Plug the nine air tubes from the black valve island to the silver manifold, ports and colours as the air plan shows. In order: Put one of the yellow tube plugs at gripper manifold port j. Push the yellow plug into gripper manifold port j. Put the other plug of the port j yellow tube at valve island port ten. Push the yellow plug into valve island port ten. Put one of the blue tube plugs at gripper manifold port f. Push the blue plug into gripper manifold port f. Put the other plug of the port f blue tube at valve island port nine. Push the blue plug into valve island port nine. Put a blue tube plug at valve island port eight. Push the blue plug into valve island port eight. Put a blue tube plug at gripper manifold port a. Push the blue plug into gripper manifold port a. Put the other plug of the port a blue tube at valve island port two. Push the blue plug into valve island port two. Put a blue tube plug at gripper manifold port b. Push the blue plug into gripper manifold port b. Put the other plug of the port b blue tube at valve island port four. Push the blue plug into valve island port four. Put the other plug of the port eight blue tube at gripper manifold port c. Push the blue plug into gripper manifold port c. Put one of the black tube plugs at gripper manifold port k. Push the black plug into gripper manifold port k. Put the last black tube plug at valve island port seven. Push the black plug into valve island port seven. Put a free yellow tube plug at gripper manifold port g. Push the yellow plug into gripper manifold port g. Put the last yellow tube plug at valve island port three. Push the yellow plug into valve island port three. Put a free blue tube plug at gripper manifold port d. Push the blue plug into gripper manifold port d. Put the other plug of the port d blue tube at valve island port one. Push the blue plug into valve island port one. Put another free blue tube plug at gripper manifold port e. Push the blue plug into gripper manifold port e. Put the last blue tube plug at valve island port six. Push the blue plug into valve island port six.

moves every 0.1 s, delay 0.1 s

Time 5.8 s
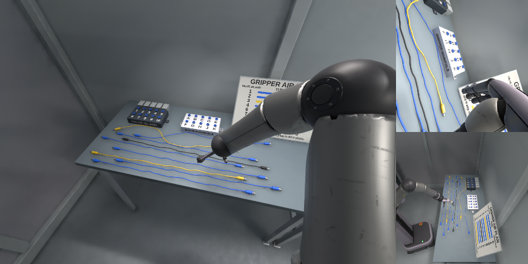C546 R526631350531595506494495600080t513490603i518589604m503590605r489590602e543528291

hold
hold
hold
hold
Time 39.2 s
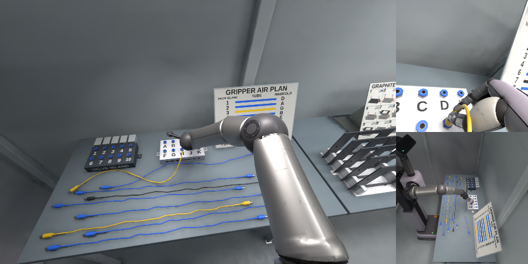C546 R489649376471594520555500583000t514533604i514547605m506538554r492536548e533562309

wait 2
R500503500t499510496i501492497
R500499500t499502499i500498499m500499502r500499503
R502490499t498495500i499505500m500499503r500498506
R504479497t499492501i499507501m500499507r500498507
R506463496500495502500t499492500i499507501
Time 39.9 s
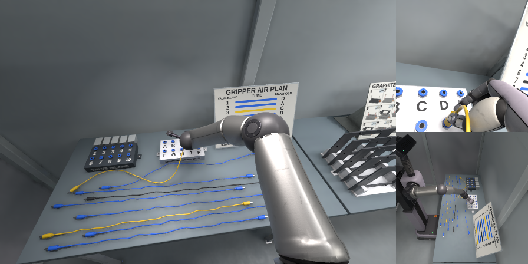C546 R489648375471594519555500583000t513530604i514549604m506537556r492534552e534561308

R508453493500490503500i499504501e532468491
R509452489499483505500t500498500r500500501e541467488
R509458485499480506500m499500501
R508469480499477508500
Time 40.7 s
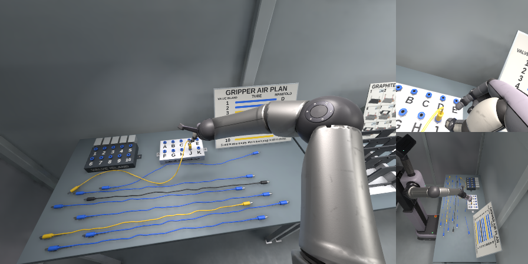C546 R494629366457590505523506597009t513524605i513555606m505536562r492534555e554547302

R504497467499476508500
R504497467499475508500
R503497468499477508500
R503498477499483506500
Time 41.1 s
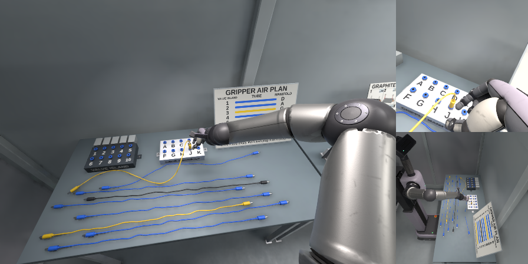C546 R495628356450586492497508600009t513524605i513555606m505536562r492534555e563546298

R501499486
hold
hold
hold
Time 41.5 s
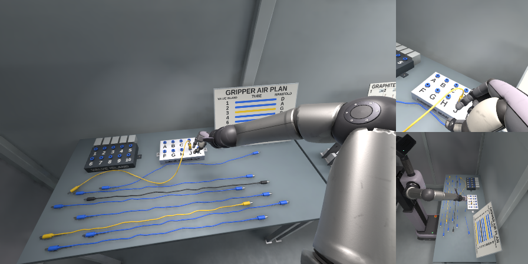C546 R495628352448584485485508599009t513524605i513555606m505536562r492534555e565543296

hold
R499499499
B500504500
B500512500
B500522500
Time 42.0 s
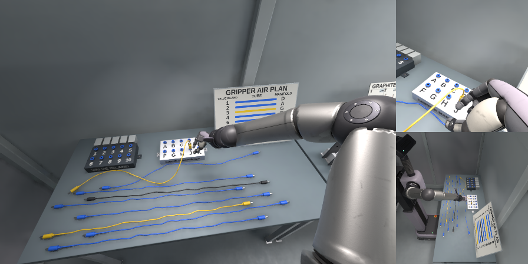C546 R495628351448584485485509599009t513524605i513555606m505536562r492534555e564543296

B500531500
B500540500
B500547500
B500554500
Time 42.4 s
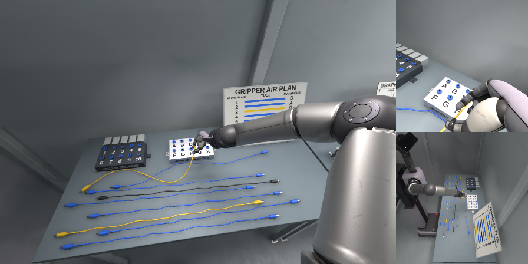C546 R495628351448584485485509599009t513524605i513555606m505536562r492534555e564543296

B500560500
B499566500
B499569500
B500572500
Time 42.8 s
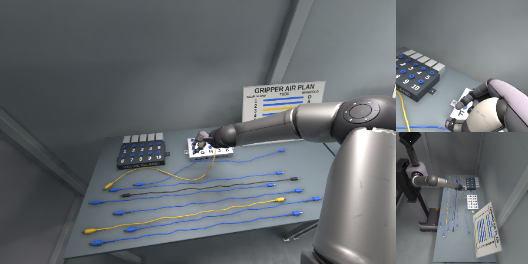C546 R495628351448584485485509599009t513524605i513555606m505536562r492534555e567543296

B500574500
B500575500
B500574500
B500571500
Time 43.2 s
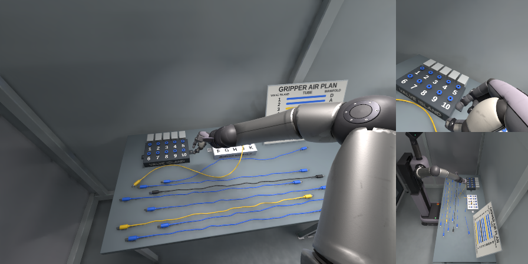C546 R495628351448584485485509599009t513524605i513555606m505536562r492534555e565543296

B499568500
B499564500
B500560500
B500553500
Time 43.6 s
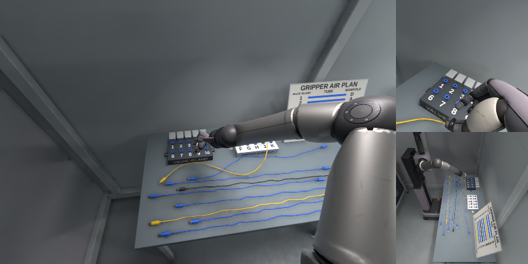C546 R496628352448584485485508599009t513524605i513555606m505536562r492534555e565543296

B500546500
B500538500
B500529500
B500520500
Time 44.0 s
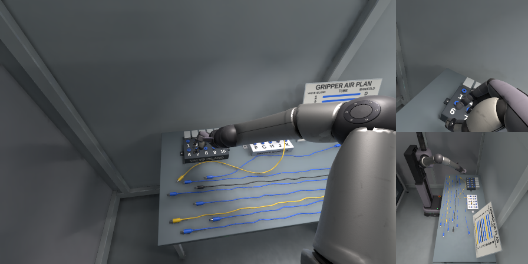C546 R496628352448584485485509599009t513524605i513555606m505536562r492534555e567543296

B500511500
hold
hold
hold
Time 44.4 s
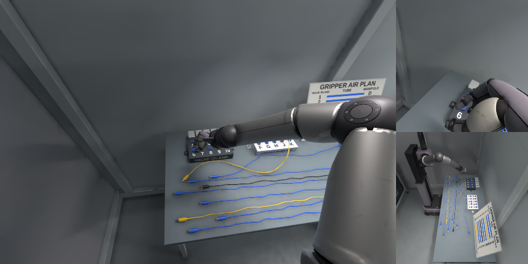C546 R495628351448584485485509599009t513524605i513555606m505536562r492534555e565543296

hold
hold
R498506500500493502500
R499512502500487504500
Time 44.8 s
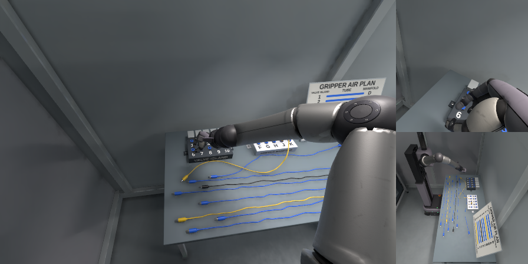C546 R495628351448584485485509599009t513524605i513555606m505536562r492534555e565543296

R499518503499481506500
R498519504499478507500
R498520503499477507500
R498520502499477507500
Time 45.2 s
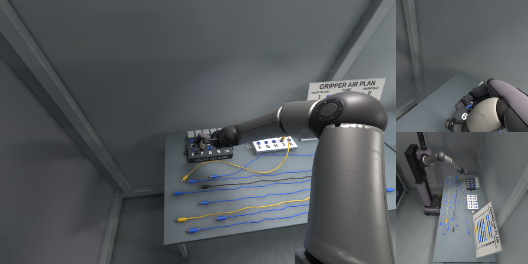C546 R495633352447581474466508594009t513524605i513555606m505536562r492534555e557543299

R499520501499477507500
R498520501499477507500
R498521501499477507500
R496521500499477507500
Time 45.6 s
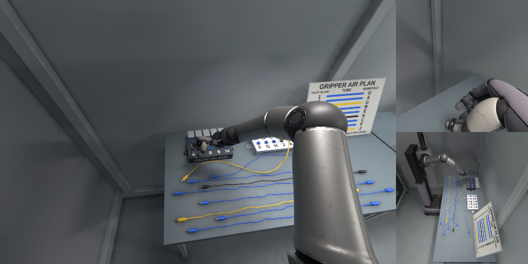C546 R495639353449576461444505583009t513524605i513555606m505536562r492534555e552551304

R496524499499479507500
R494526497499481506500
R493531494499486505500
R492533491499490503500
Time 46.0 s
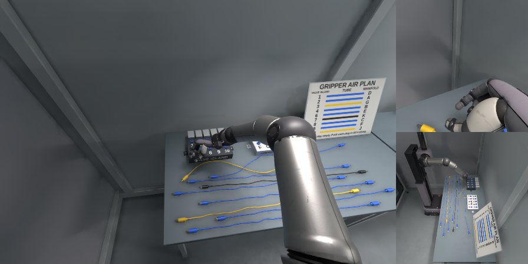C546 R494646352453572449427502568009t513524605i513555606m505536562r492534555e548564308

R492531490500494502500
R492526491500496501500
R494517493
hold
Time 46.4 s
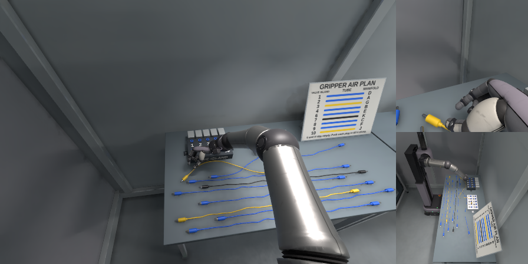C546 R492656349456571445422500563009t513524605i513555606m505536562r492534555e544576310

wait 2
R499500499
hold
R498500498
R494502493e497497501
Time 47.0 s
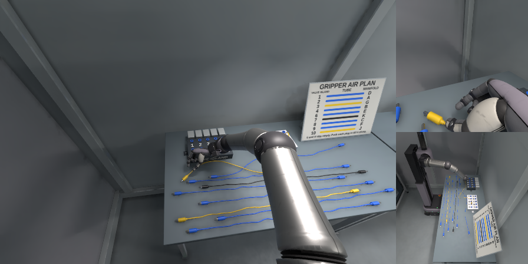C546 R491658349456571445422500562009t513524605i513555606m505536562r492534555e544576310

R489505487500501500500e497496501
R485507483e498494501
R483509481501502500500
R486513484501502500500
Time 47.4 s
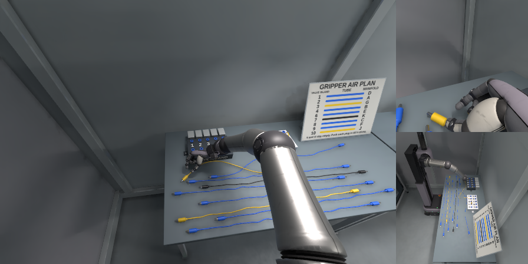C546 R488659346456571445422500563009t513524605i513555606m505536562r492534555e543576310

R490516488501502500500
R494517492500502500500
R495515495500502500500
R495510497
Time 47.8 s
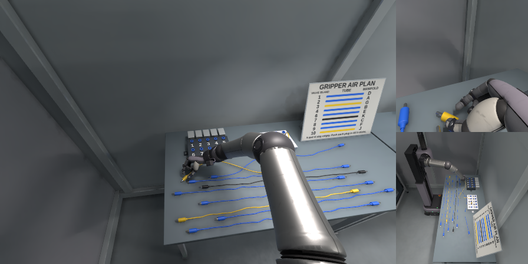C546 R486664343455571446424500564009t513524605i513555606m505536562r492534555e543577310

R495507499
R496505501
R497506500
hold
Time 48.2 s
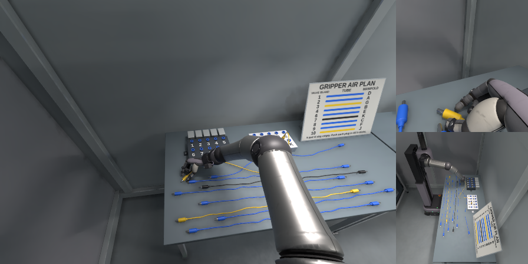C546 R484667342454571447424500565009t513524605i513555606m505536562r492534555e543580310

hold
hold
hold
Rt499505500i500494500
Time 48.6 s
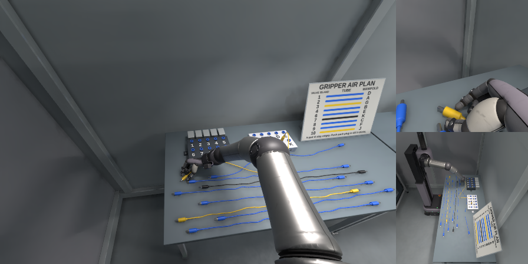C546 R484667343454571447424499565008t514524605i513554606m505536562r492534555e542581310

R500501499
Rt499505500i501494500
R500501499t499502500i500495500
Rt499506498i501493497
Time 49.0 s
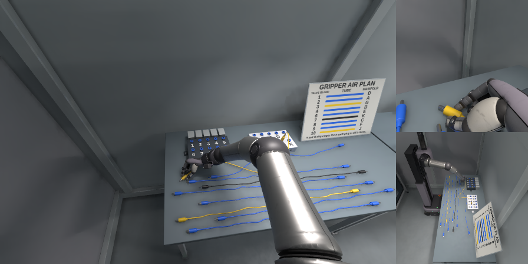C546 R484667343453571447424499565004t514527605i513551606m505536562r492534555e542581310

Rt500510496i502488495m500500498r500500498
Rt501514495i503486494m501500497
R500499499t500514495i502487495r500500497
R500491499t500513496m500500497
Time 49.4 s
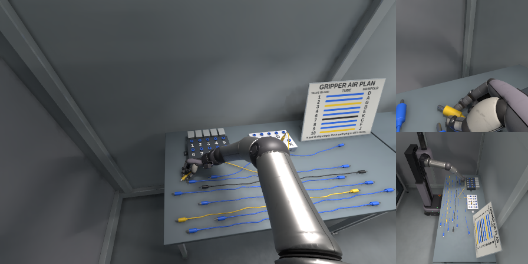C546 R484667343454571447424500565002t514527604i514549605m505536560r492534554e542581310

R501481500502501498500m500500497r500500498
R503466503505502494500t500509497i501492497r500500498
R505454505509503489500t500506499i501495499m500500497r500500498e504440496
R508442504512503485500t500507498i501494498r500500498
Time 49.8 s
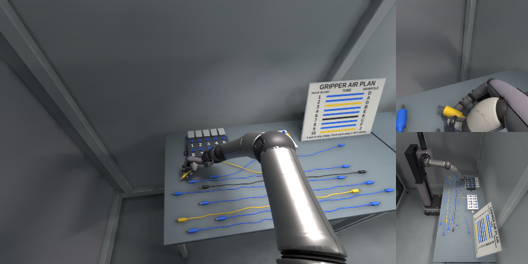C546 R485660343456575450425501567003t513527604i513549605m505536556r492534551e544572309

R509435501515504482500t500508498i501492498r500501498
R510430498516504480500t501510497i501490497m500501498
R511429495516505479500t502511496i502489496r500501498
R514431495516504479500t502512496i502488496
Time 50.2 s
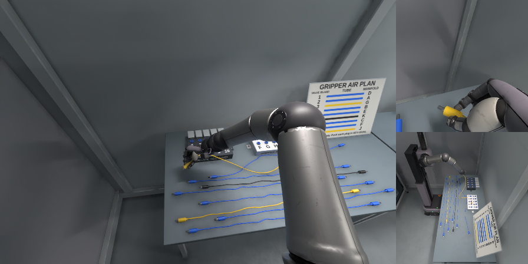C546 R488643345468587463428503570003t513528604i513549606m505537554r492535549e545553306

R518434497516504479500t501513496i502487495e475428452
R527438503514504481500t501513496m500500499r500501499e475439452
R537441508513504483500e477450453
R546446514511504486500e485462460
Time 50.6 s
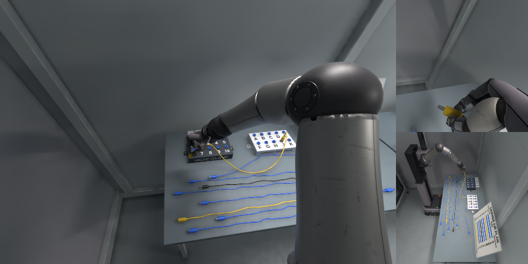C546 R494624345486597479433506574003t513528604i513549606m505538553r492535547e540530293

R553451517510503487500e491472467
R556455520509503488500e495480474
R557459521509503488500t501512496i502489496e497485479
R555470524510503486500t501511497i501490497
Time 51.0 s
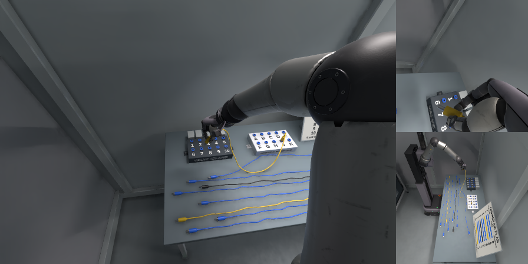C546 R511609351499600490436507577003t513528604i513549606m506538553r492536547e536519282

R551483526512503484500t501509497i501491497
R541501526514504482500t501506498i501494498
R529516525515504480500m500500501r500500501
R518532523516505479500t501507498m500500502
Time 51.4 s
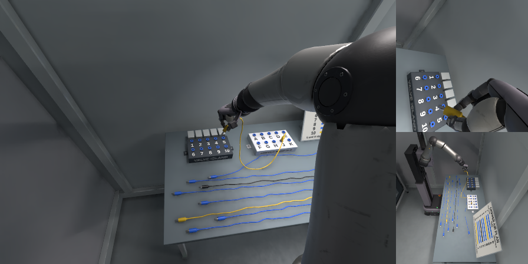C546 R526604359514599502440507580003t513527604i513549606m506538553r492536547e536518279

R510543522516505479500t501508498i501492498
R506550522517505479500t501510497i501491497m499500500
R505553522517504479500t501511497i502489496m500500499r500500499
R504555523517504479500t501512497i502488496
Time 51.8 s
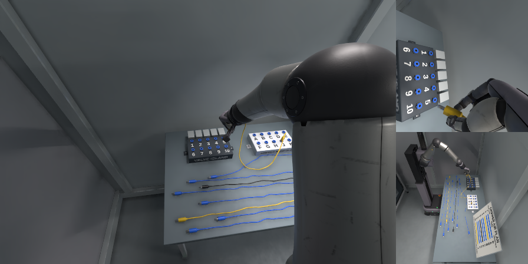C546 R531617367536592517446506584003t514528604i513550606m505538554r492536548e533522285

R503555523517504480500t501513496i502487495e483546537
R502553521515504482500m500500499e481549534
R500549518513503485500e480550530
R499542515510503488500e482545523
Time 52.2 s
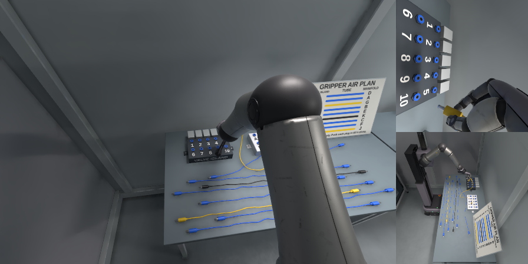C546 R533633374554579529450502587003t514528604i513549606m506538553r492536547e528535296

R498534511507502491500
R498522507
Rt501509497i501491497
Rt501506498i501494498
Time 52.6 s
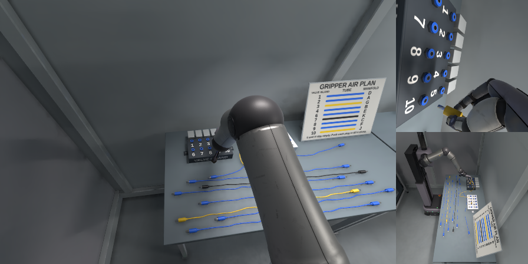C546 R533643378562571533452501588003t514528604i513549606m505538553r492536547e523548302

R499500499501500500500m500500501r500500501
Ri501494498m500500502
Rr500500502
hold
hold
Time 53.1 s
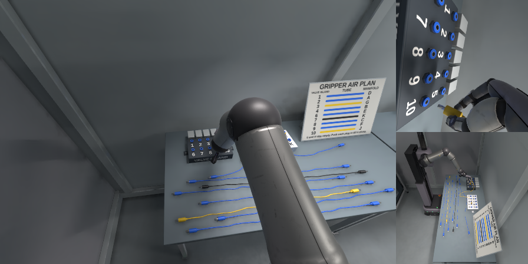C546 R533643378562571534452500588003t514528604i513550606m505537554r492536548e523548303

R499506500503500494500
R499512500505500489500
R498515500505500488500
R498513499
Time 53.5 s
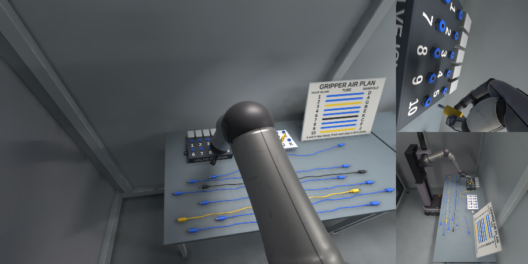C546 R533645379566566535453500588003t514528604i513550606m505538555r492536549e521550303

R499510499
R499508499
R500507499
R499505499
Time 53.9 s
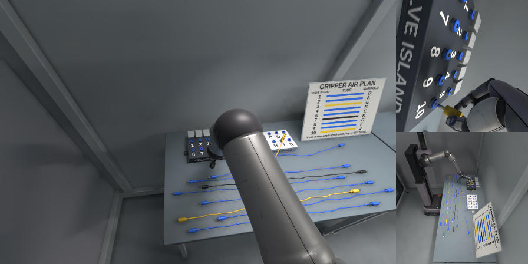C546 R533648379570562537453501588003t514528604i513550606m505538555r492536549e517555304

R499504499
R499504499
R500503499
hold
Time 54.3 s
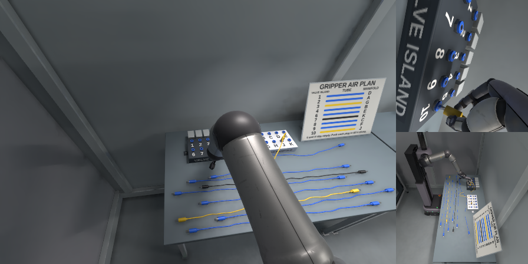C546 R533650379570562537453501588003t514528604i513550606m505538555r492536549e517557304

hold
hold
hold
Rt501507498i501492497m500500501r500499500
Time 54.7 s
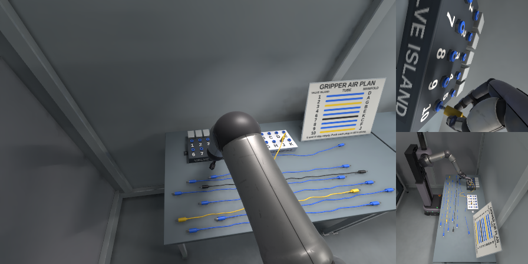C546 R533650379570562537453501588003t513528604i513550606m505538555r492536549e517557304

R499501499t502512497i502488496
R499503499t502516495i503484494m500500499r500500499
R499505499t502518494i503482493r500501498
R499506499t503520492i504480491m500500498
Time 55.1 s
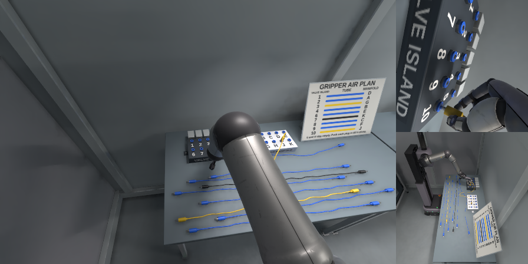C546 R533651379570562537453501588002t513529604i513550605m506537555r492535549e517558305

R500507499t504521491i505478490
R500506499
hold
hold
